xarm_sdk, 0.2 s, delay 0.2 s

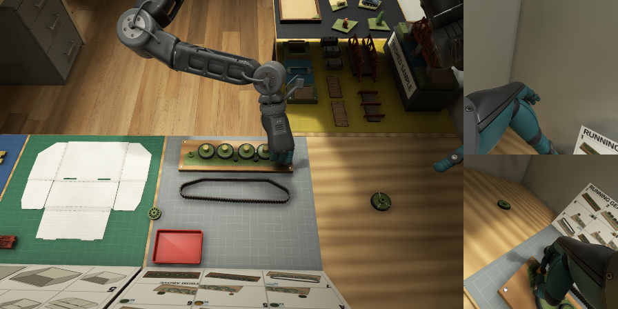R 498 -61 36, 0 -1 -100, 97 25 0, 4, tips 17 33 107, 19 59 108, 7 45 70, -11 42 62. L 751 164 371, 59 -51 -63, -73 -67 -15, 96, tips 15 12 123, 21 -106 124, 4 -106 125, -13 -107 122. Base. Camera 926 -165 748, -52 -3 -86, -2 100 -2
right.set_servo_cartesian([497.7, -60.7, 36.3, -180.0, 0.5, 104.5])
right.set_gripper_position(37)
right.move_thumb(17.3, 33.0, 107.2)
right.move_index(18.9, 59.2, 107.8)
right.move_middle(6.6, 45.0, 69.7)
right.move_ring(-10.7, 42.0, 61.8)
left.set_servo_cartesian([750.5, 164.4, 370.8, -167.0, -49.6, -57.6])
left.set_gripper_position(850)
left.move_thumb(15.0, 12.0, 123.1)
left.move_index(21.1, -105.6, 124.2)
left.move_middle(4.0, -106.2, 125.3)
left.move_ring(-12.6, -106.9, 121.5)
base.move(0.0, 0.0, 0.0)

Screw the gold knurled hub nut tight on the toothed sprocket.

right.set_servo_cartesian([497.8, -60.1, 36.6, -179.9, 0.5, 104.5])
right.set_gripper_position(83)
right.move_thumb(17.8, 30.4, 106.0)
right.move_index(19.0, 64.5, 107.4)
right.move_middle(6.6, 45.0, 68.9)
right.move_ring(-10.7, 42.0, 61.4)
left.set_servo_cartesian([750.5, 164.5, 370.9, -167.0, -49.6, -57.6])
base.move(-0.1, 0.0, 0.0)
